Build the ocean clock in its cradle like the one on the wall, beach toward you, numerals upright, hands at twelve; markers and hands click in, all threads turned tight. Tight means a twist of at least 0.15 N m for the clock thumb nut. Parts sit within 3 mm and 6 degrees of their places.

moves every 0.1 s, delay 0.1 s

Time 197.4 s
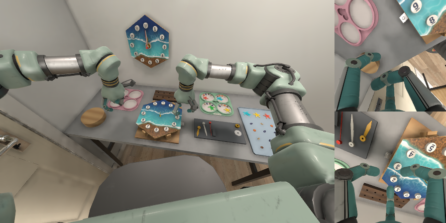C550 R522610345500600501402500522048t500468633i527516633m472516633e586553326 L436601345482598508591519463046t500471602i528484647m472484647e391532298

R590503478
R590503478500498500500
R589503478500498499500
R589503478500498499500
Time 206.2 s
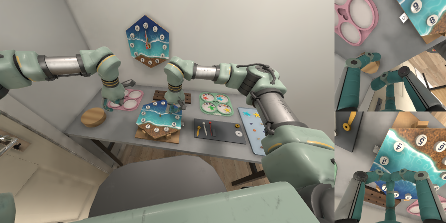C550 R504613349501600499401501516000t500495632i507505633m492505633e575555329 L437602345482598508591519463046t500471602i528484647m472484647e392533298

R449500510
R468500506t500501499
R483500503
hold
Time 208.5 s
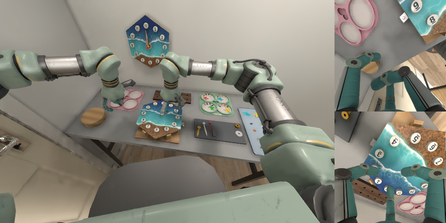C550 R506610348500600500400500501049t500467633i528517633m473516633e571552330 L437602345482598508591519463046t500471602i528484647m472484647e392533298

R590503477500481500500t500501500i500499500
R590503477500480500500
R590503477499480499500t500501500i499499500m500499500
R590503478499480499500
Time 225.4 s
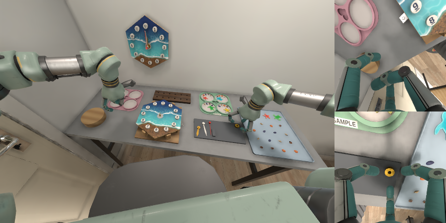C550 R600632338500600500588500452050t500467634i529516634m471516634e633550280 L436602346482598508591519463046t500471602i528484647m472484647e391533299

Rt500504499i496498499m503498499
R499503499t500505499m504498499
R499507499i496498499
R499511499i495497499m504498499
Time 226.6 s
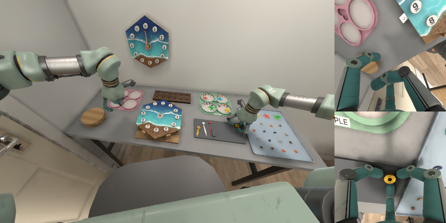C550 R600638338500600500588500452031t500475632i520511631m481511631e632551282 L436602346482598508591519463046t500471602i528484647m472484647e391533299

hold
hold
hold
R498499499
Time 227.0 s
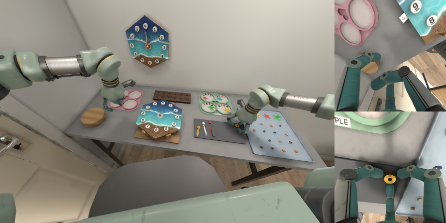C550 R600638339500600500588500452033t500475632i521512632m479512632e632551282 L436602346482598508591519463046t500472602i528484647m472484647e391533299

R497499499i501501501
Rt500499501
hold
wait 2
Rt500504501i497498501m503498501
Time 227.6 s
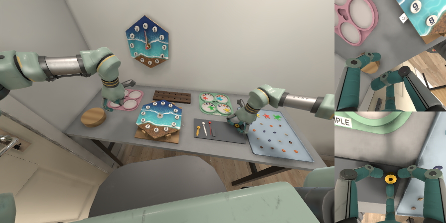C550 R599638339500600500588500452034t500475633i522513632m478513632e632551282 L436602346482598508591519463046t500471602i528484647m472484647e391533299

Rt500505500i496497500m504498500
hold
Rt500504500i496497500m505497500
R500499498t500503500i496497500
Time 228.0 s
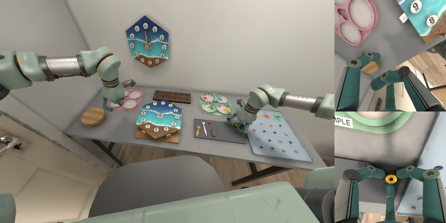C550 R599638339500600500588500452027t500479633i519511633m481511633e632551282 L436602346482598508591519463046t500471602i528484647m472484647e391533299

Rt500503500i496497500m504497500
Rt500503500i500500499m500500499
Rt500499500i499500500m501500500
Rt500501498i496498498m504498498
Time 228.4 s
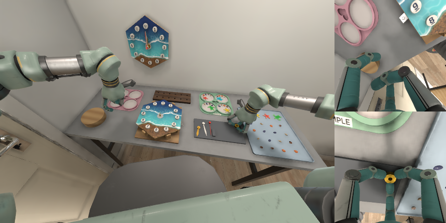C550 R599638338500600500588500452021t500482633i517509633m484509633e632551282 L436602346482598508591519463046t500472602i528484647m472484647e391533299

Rt500502498i494497497m506497497
hold
R499495499
R499491499
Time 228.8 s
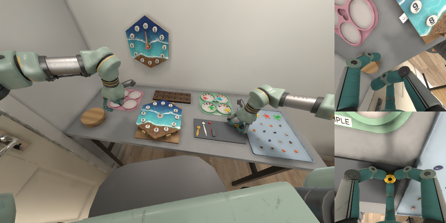C550 R599638338500600500588500452019t500482632i516509632m485508632e632551282 L436602346482598508591519463046t500471602i528484647m472484647e391533299

R499484499500498500500i496498498m504498498
R499477499500495500500
R499466499500487500500
R497457499500478500500
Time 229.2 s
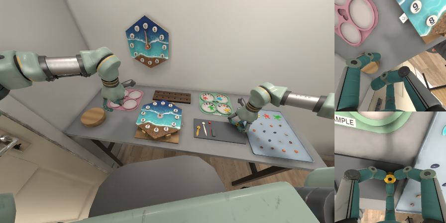C550 R599634338500600500588500453019t500482632i516508632m485508632e633551281 L436602346482598508591519463046t500472602i528484647m472484647e391533299

R483449501500466500500
R465449503500457500500
R442460506500450500500e480476534
R424476507500446499500
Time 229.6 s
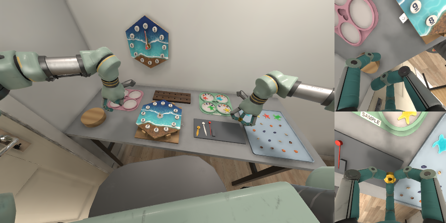C550 R597622339500600500597501476019t500482632i516508632m485508632e633547281 L436602346482598508591519463046t500471602i528484647m472484647e391533299

R414489508500444499500
R409495508500444500500
R408498508500444500500
R408498508500443501500
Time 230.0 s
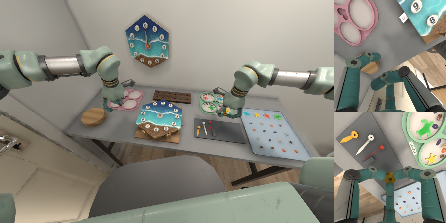C550 R574614342501600500594499534019t500482632i516508632m485508632e622539297 L436601346482598507591519463046t500472602i528484647m472484647e391533299

R408499508500443501500
R408498508500443501500
R407499508500444501500
R407499508500444500500
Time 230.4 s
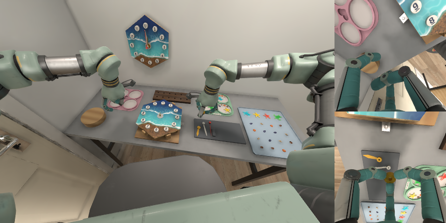C550 R542614345500600500550500587019t500482632i516508632m485508632e602536315 L436601346482598508591519463046t500471602i528484647m472484647e391533299

R407499508500443500500
R409498508500444500500
R416499507500448501500
R425499506500454501500
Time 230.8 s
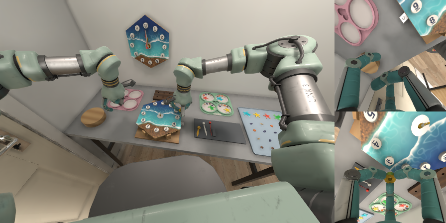C550 R513614348501600500490500600019t500482632i516508632m485508632e576534327 L437601346482598508591519463046t500471602i528484647m472484647e392533299

R442499505500464501500
R458500503501474501500
R476500501
hold
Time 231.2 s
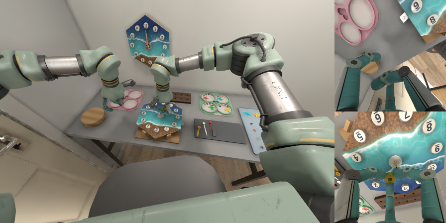C550 R492614351501600499449501586019t500482632i516508632m485508632e557534331 L437601345482598508591519463046t500472602i528484647m472484647e392533298

hold
hold
hold
hold
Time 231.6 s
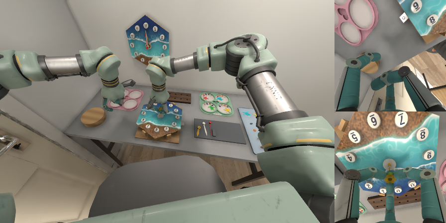C550 R489615351500600500444500583019t500482632i516508632m485508632e554534331 L437601345482598508591519463046t500471602i528484647m472484647e392533298

hold
hold
R502499499
R503499499
hold
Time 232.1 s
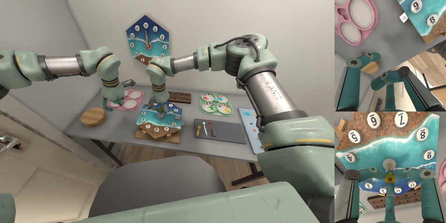C550 R489615351500600500444500583019t500482632i516508632m485508632e554534331 L437601345482598508591519463046t500472602i528484647m472484647e392533298

hold
hold
hold
R498501495
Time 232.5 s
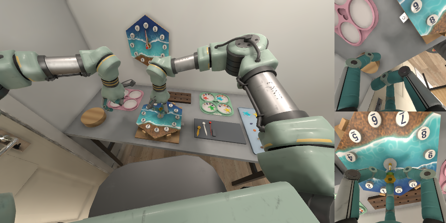C550 R490615351500600500444500583019t500482632i516508632m485508632e554534331 L437601345482598508591519463046t500472602i528484647m472484647e392533298

R496504491
R496507491
R498509494i496497498m504497498
R500510497
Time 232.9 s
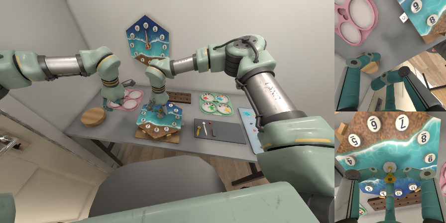C550 R489617349500600500444500583019t500482632i516508632m485508632e554535331 L437601345482598508591519463046t500471602i528484647m472484647e392533299

R501511498
R501510499
R501509499
R501508499
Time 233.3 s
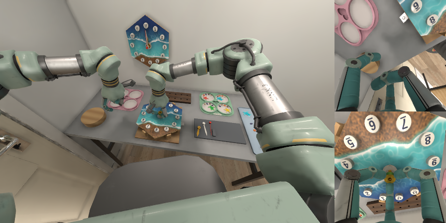C550 R489620349500600500444500583019t500482632i516508632m485508632e553537331 L437601345482598508591519463046t500472602i528484647m472484647e392533298

R501506499
R501505499
R500504499
R500504499
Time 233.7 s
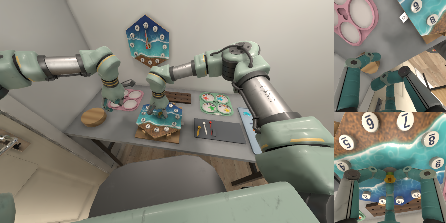C550 R489623349500600500444500583019t500482632i516508632m485508632e553539332 L437601345482598508591519463046t500471602i528484647m472484647e392533298

R501503499
R501502499
hold
hold
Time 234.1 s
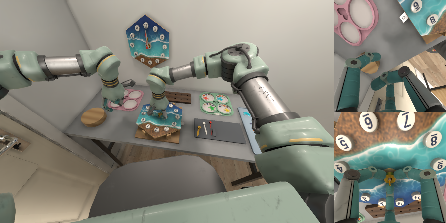C550 R488624349500600500444500583019t500482632i516508632m485508632e553540332 L437601345482598508591519463046t500472602i528484647m472484647e392533298

R501499499500524500500t500503498i495497497m505497496
R500499499500548500500t500506497i492495495m508496495
R500499499500569500500
R500499499500577500500m508495495
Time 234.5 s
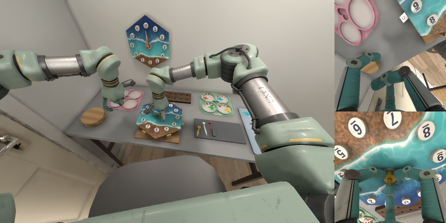C550 R489624349500600500461500592018t500482632i516507632m485508632e553541332 L437601346482598508591519463046t500471602i528484647m472484647e392533299

R500499499500579500500
R500499499500580500500
R500499498500581500500
R500499499500581500500
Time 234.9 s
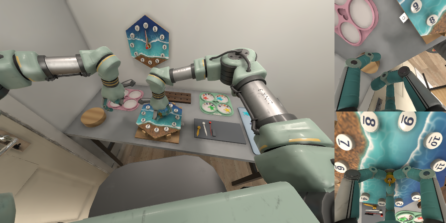C550 R488624349500600500552500585018t500483632i515507632m485508632e553544332 L437601345482598508591519463046t500471602i528484647m472484647e392533299

R500499498500581500500
R500499499500581500500
R500499499501581500500
R500499499501581500500
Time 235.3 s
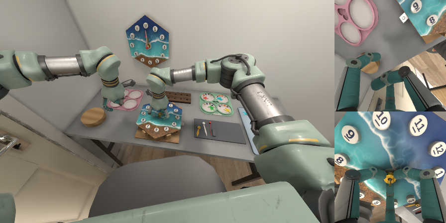C550 R488624349500600499597500525018t500483632i515507632m485508632e555547332 L437601345482598508591519463046t500471602i528484647m472484647e392533299

R500499499501580500500
R499499499500580500500
R499499499500580500500
R500499500500581500500e501522499
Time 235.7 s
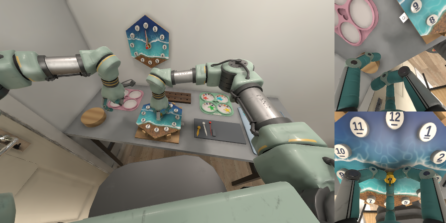C550 R488624349500600500575500433018t500483632i516507632m485508632e556552332 L437601346482598508591519463046t500471602i528484647m472484647e392533299

R500499500500581500500i491496495m508493495
R500499500500581500500
R500499500500581500500
R500499499500581500500
